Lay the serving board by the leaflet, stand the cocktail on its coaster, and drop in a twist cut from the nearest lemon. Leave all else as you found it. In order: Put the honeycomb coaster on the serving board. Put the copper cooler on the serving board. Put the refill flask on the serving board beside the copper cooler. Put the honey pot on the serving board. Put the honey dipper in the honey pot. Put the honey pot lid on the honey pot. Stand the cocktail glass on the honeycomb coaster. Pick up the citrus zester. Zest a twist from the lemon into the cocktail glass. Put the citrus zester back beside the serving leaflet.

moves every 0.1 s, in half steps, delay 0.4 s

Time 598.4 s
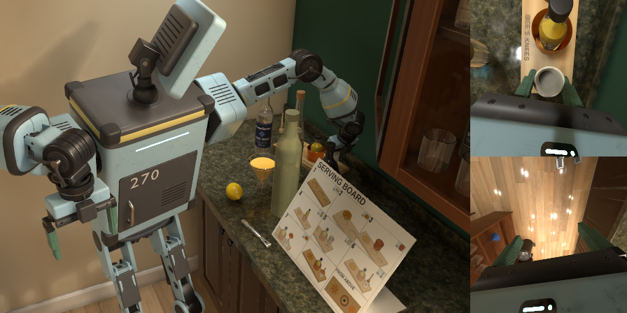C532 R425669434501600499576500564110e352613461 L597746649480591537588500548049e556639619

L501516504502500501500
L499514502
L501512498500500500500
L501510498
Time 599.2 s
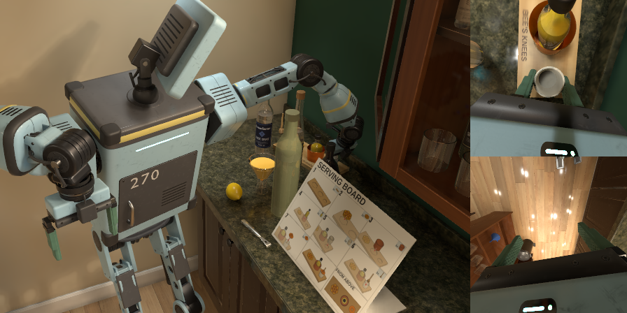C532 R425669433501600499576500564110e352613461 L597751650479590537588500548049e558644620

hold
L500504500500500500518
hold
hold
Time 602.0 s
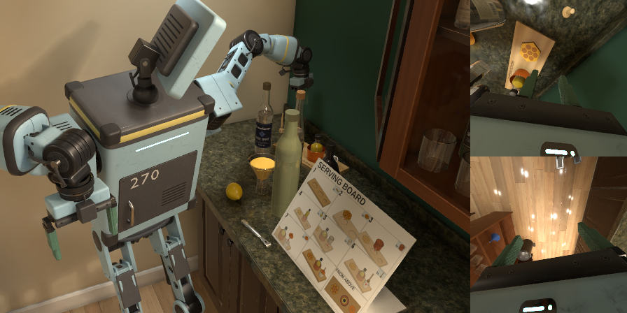C532 R425669434501600499576499564110e352614460 L569718712513598485562504578038e509644668

L463530540501482490500e462528510
L479518524503488492500e476512506
Le491504501
hold
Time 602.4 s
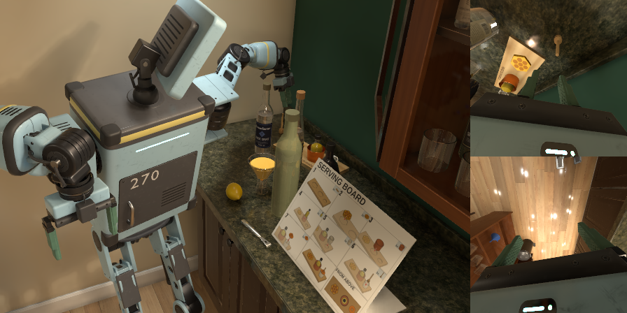C532 R425669434501600499576499564110e352614460 L556726725526595484547502588038e496658674

hold
L500500500
L500508500
L502522501
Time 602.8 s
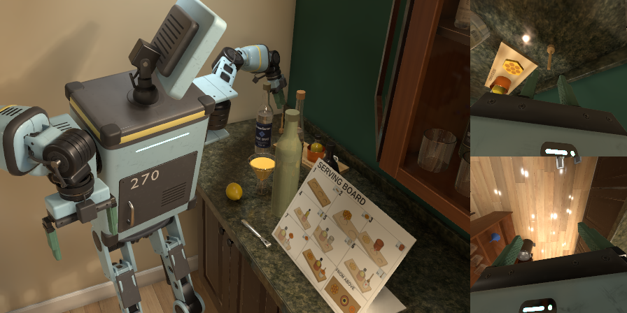C532 R425669433501600499576500564110e352614460 L554728729530595487542500591038e493660675

L505536498
L507546498
L508546496
L508540496
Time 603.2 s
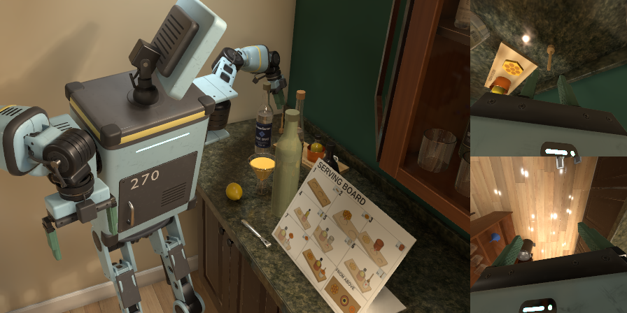C532 R425669433501600499576500564110e352614460 L554730728530595486542500591038e493661675

L508530496
L505524498
L503516499
hold
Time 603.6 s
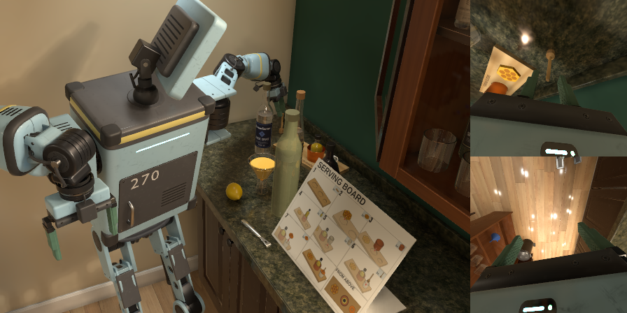C532 R425669434501600499576500564110e352614460 L555740728530594486542500591038e495667675

hold
L500500500499500502462
hold
hold
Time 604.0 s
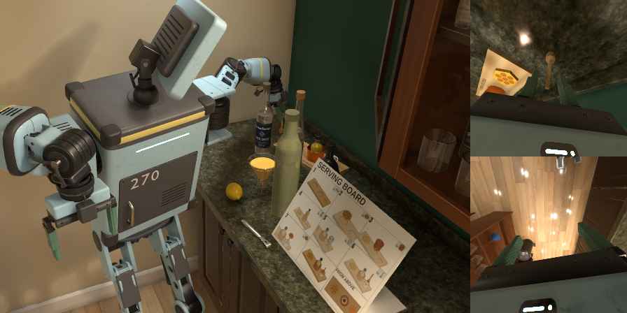C532 R425669434501600499576500564110e352614460 L556743727530595487542500591038e496669675

hold
hold
hold
L501498498
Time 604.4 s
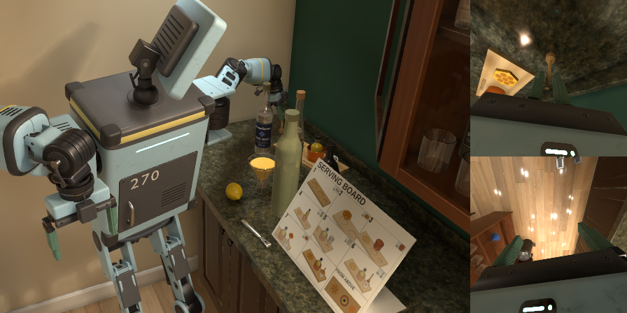C532 R425669433501600499576500564110e352614460 L556743727529595486542500591007e497670675

L503482497
L506464496500502500500
L514448484500510500500e503460499
L528440470499520497500e510456497
L541434457498528499500
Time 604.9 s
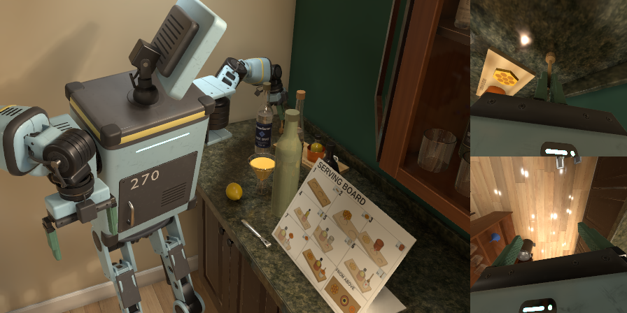C532 R425669434501600499576500564110e352614460 L557742727529595486542500591007e496668675

L548434447500532500500
L554440438500534500500
L555450435498532499500
L558464427498528499500
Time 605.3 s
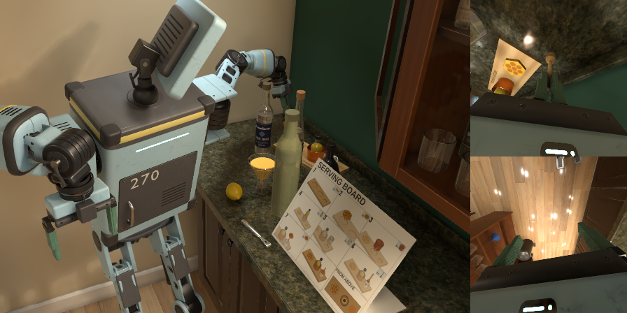C532 R425669433501600499576500564110e352614460 L562729721527595482554500584007e498660674

L556478420500524500500e521470488
L555488416500516500500e519468488
L556494414e517472487
L556498414500492500500
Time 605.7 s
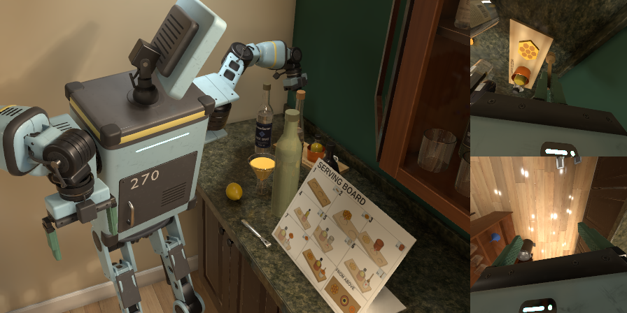C532 R425669433501600499576500564110e352614460 L574718707522595476572501569007e503653672

L555500416500482500500
L552502414501474498500
L547506410501472498500
L535510408498480499500e520466480
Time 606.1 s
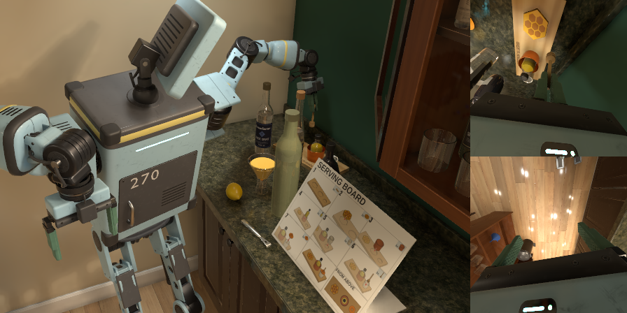C532 R425669433501600499576500564110e352614460 L586717688521595476575501566007e508646669

L527514406498490499500
L516518412500500500500
L505520421500510500500
L501516437500512500500
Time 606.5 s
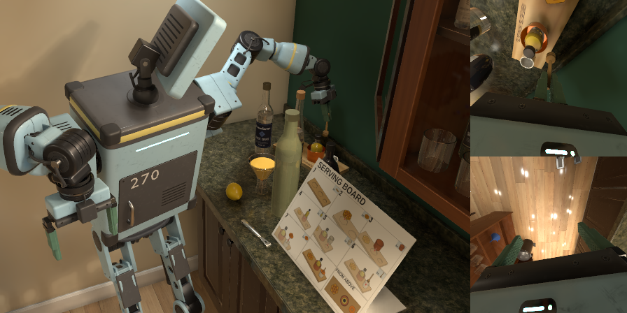C532 R425669433501600499576500564110e352613461 L596718668525595480562500578007e512639665

L501508456500510500500
L500504477500508500500
hold
L500500500498500499500
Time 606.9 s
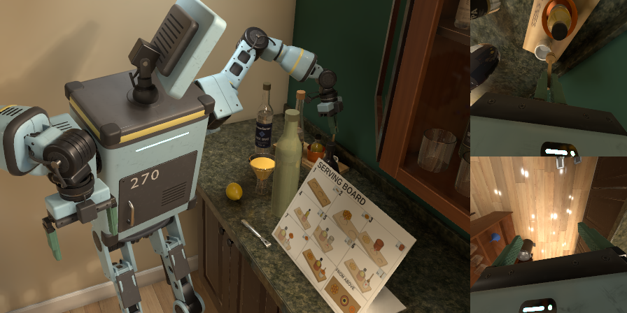C532 R425669433501600499576500564110e352613461 L598722651524595479565500576007e515637663

L499500502
hold
L500502500
L501516498
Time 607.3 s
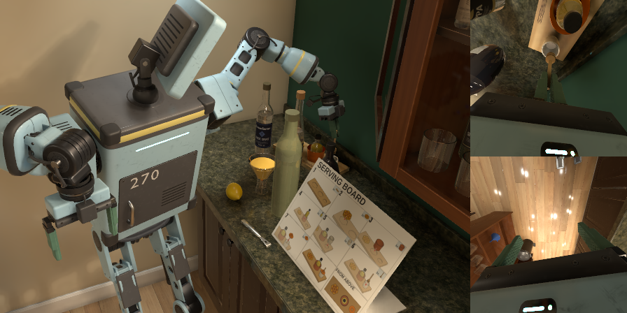C532 R425669433501600499576500564110e352613461 L598722648524594478568500574007e516637663

L499532497
L501544498
L501548498
L500546500
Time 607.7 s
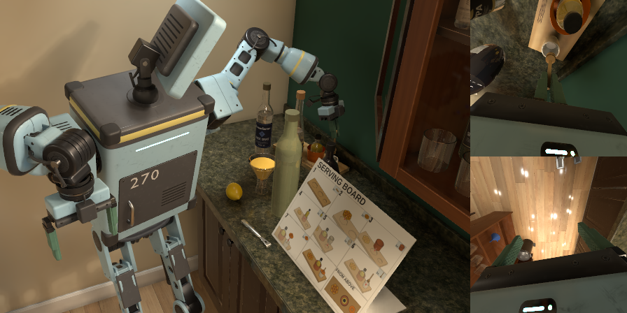C532 R425669433501600499576500564110e352613461 L598724648524594477568500574007e516637663

L500540500
L500532500
L500524500
L500516500
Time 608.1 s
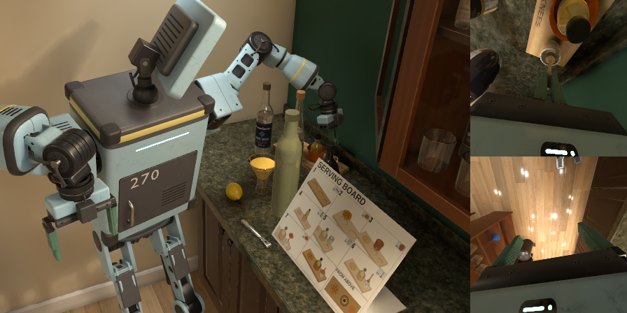C532 R425669433501600499576500564110e352613461 L598733648524594477568501574007e519642663

L500514500
L500508500
hold
hold
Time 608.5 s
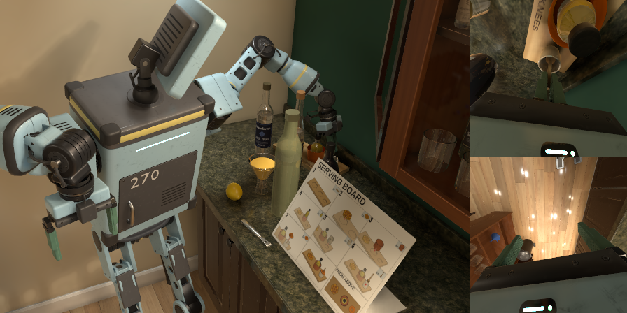C532 R425669433501600499576500564110e352613461 L598739648524594477568500574007e521644663

L500504500500500500518
hold
hold
hold
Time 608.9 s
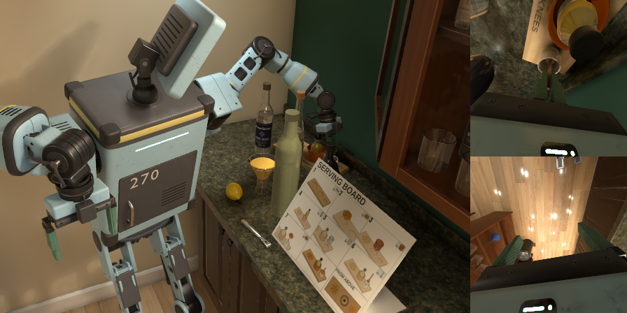C532 R425669433501600499576500564110e352613461 L598740648524594477568500574007e521645663

L499496502
L497480503e495484496
L494460506
L491444507502502501500
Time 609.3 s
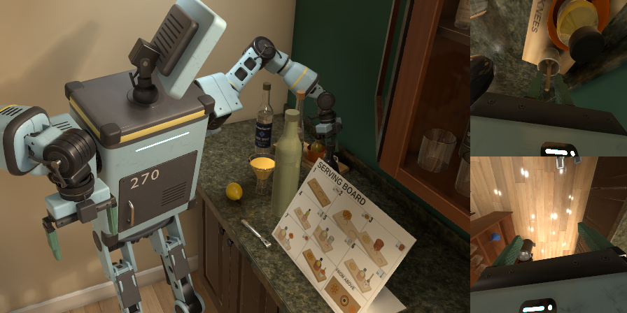C532 R425669433501600499576500564110e352613461 L598740648524594477568500574025e521645663

L494434506502506501500
L499426497504516501500
L505420487506526502500
L509422474504532501500
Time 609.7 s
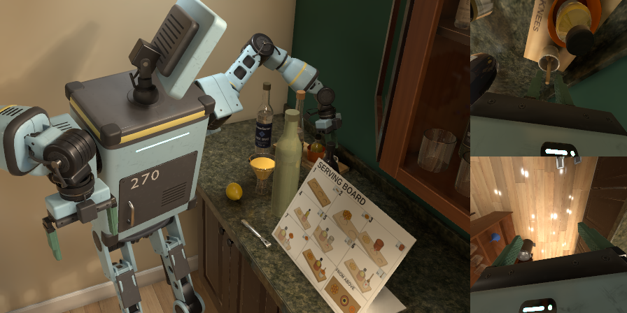C532 R425669433501600499576500564110e352614461 L597732649524594478568500573025e518640663

L508430465503534499500
L507436456503536499500
L507438450503536499500e512488489
L505442444500534500500e513488488
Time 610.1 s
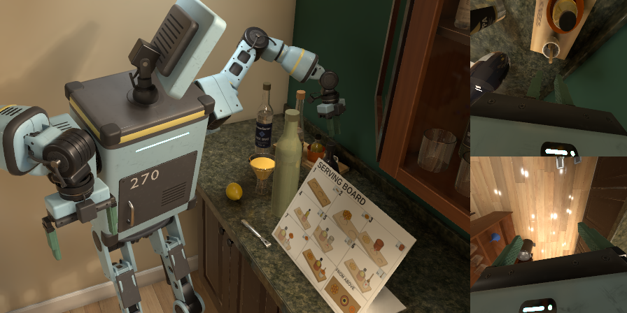C532 R425669433501600499576500564110e352614461 L598716646519595477580498560025e515636662

L501444439498534499500
L496442433499536497500
L493438432498534495500
L488436432498534495500
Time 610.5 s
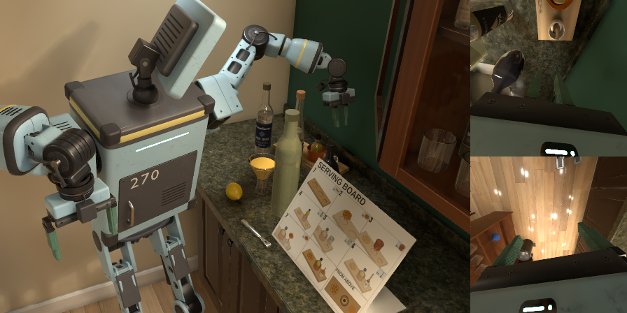C532 R425669434501600499576500564110e352613461 L599702636514596474593497537025e517634660

L484432433500534494500
L477426434503532492500e500478487
L472420441505532491500e495472485
L469420449510530489500e493470485
